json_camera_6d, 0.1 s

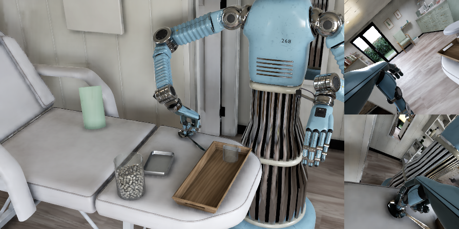R 68 78 1994, -19 93 33, 85 -2 52, 0, tips 16 78 127, 26 94 127, 7 94 127, -9 63 72, -20 61 63. L 461 124 1505, 4 89 46, 39 -44 81, 108, tips 16 -23 126, 25 -155 127, 6 -155 127, -11 -156 122, -28 -156 103. Camera 1002, -4 -89 -46
{"right": {"position": [0.068, 0.078, 1.994], "rotation": [-0.489, -0.377, 0.786, 0.852, -0.015, 0.523], "gripper": 0.000, "thumb": [0.016, 0.078, 0.127], "index": [0.026, 0.094, 0.127], "middle": [0.007, 0.094, 0.127], "ring": [-0.009, 0.063, 0.072], "little": [-0.020, 0.061, 0.063]}, "left": {"position": [0.461, 0.124, 1.505], "rotation": [-0.922, -0.142, 0.360, 0.385, -0.437, 0.813], "gripper": 0.108, "thumb": [0.016, -0.023, 0.126], "index": [0.025, -0.155, 0.127], "middle": [0.006, -0.155, 0.127], "ring": [-0.011, -0.156, 0.122], "little": [-0.028, -0.156, 0.103]}}

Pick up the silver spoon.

{"right": {"position": [0.068, 0.079, 1.995], "rotation": [-0.489, -0.377, 0.786, 0.853, -0.017, 0.522], "gripper": 0.000, "thumb": [0.016, 0.079, 0.126], "index": [0.025, 0.091, 0.126], "middle": [0.007, 0.091, 0.126], "ring": [-0.009, 0.063, 0.068], "little": [-0.020, 0.061, 0.060]}, "left": {"position": [0.461, 0.124, 1.505], "rotation": [-0.922, -0.142, 0.360, 0.385, -0.437, 0.813], "gripper": 0.108, "thumb": [0.016, -0.023, 0.126], "index": [0.025, -0.155, 0.127], "middle": [0.007, -0.155, 0.127], "ring": [-0.011, -0.156, 0.122], "little": [-0.028, -0.156, 0.103]}}
